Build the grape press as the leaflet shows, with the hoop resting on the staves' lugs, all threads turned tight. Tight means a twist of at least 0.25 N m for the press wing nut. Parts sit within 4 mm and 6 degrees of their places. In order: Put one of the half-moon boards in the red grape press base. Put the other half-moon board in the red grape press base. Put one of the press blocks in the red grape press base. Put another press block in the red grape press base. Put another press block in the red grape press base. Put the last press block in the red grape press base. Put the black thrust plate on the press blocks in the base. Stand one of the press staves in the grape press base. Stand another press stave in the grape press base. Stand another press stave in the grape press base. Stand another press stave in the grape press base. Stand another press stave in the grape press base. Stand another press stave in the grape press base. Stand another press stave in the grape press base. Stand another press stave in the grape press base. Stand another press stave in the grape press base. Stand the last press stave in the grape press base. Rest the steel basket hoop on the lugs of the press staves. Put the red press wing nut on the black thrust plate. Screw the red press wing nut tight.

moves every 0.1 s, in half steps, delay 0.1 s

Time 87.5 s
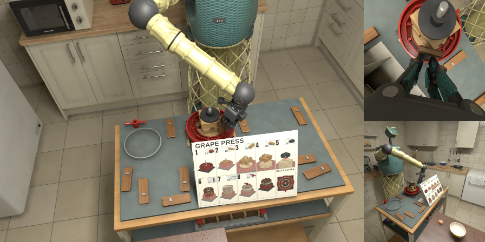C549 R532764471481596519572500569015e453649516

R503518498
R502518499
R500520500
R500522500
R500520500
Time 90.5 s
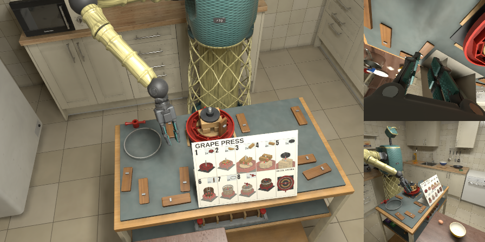C549 R467767455518584449594500534029e386652554

R400530481469516492500
R401530478469516492500
R400530474469518492500
R399532468467518493500
R404532464466518496500e475568539
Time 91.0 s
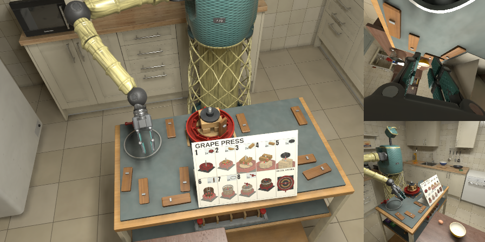C549 R440775449515565426598500519029e367677574

R405532459465518497500
R415532457466516498500e496560512
R416544461470516498500e506544494
R439542468475512497500e513542482
R470542483486508500500e510536486
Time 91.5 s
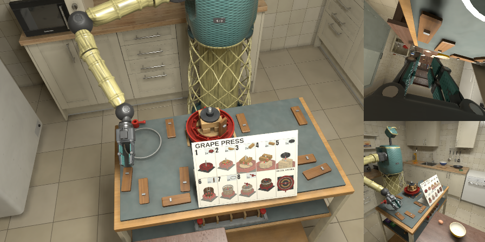C549 R416785440505541409600500505029e364693580

R494528494
R503514498
R503504498
hold
hold
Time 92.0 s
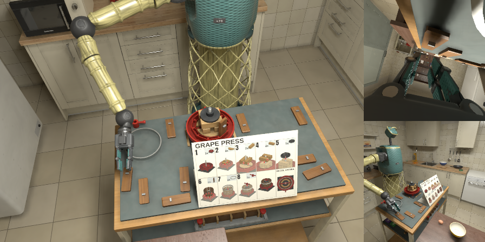C549 R413791438502537407600500503029e365699578

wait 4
R503498501
hold
hold
R504514502
R505530504
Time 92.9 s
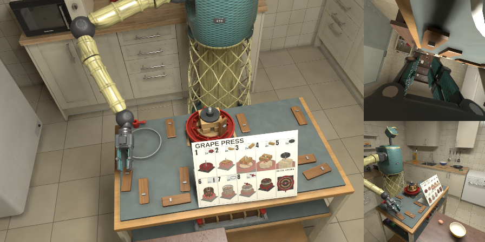C549 R414791438502537407600500503029e365699578

R502534503
R501526502500502500500
R501516502
hold
hold
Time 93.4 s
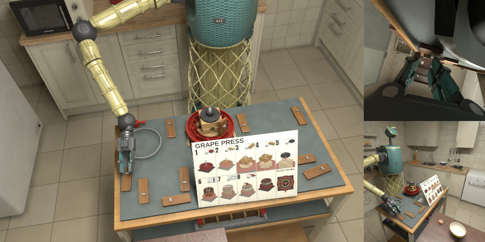C549 R414798439502537407600500502029e367703576

R503498501500500500478
hold
hold
hold
hold
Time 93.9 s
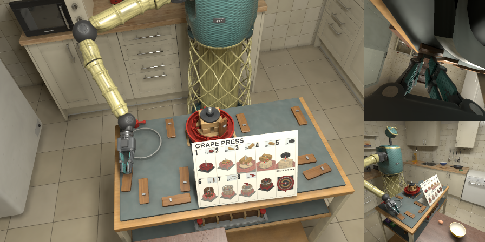C549 R414798439502537407600500502015e367703576

hold
R512476507503500501500
R526452514507502500500
R553448528516506499500
R578456540526508500500
R591462546533510500500
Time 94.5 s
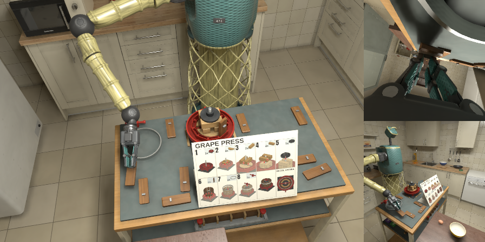C549 R422790443499545411600500499015e366695576

R591464546535510499500
R584466541535512499500
R576464534537512498500
R569466527538512497500
R567464523537512495500
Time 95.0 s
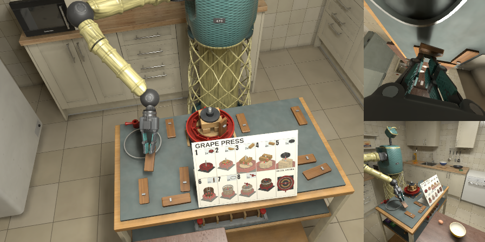C549 R444780454492570429599500489015e374673563

R565464520537512495500
R561464518537512495500
R556464514536512493500
R555464512536512493500
R557466511535512492500
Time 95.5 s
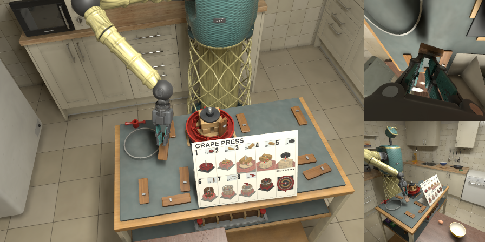C549 R459771459490590457598500478015e389653551

R559466510535512492500
R557468511534512490500
R556468509536512489500
R554470506536512489500e528514470
R557472504535512487500
